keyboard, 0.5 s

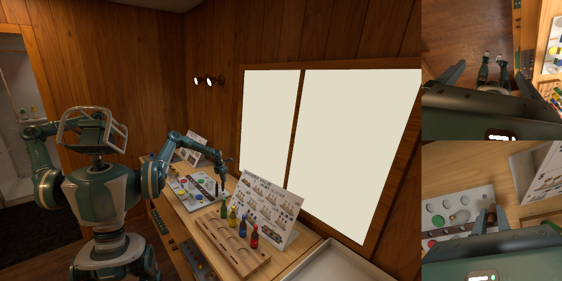R 88 719 1172, 22 96 15, 54 1 -84, 21. L -669 459 1101, 0 100 0, 99 0 16, 110. Base. Camera 893, 0 34 94, 100 0 0

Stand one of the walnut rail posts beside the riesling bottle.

R> a27 f5 s103 q1 x21
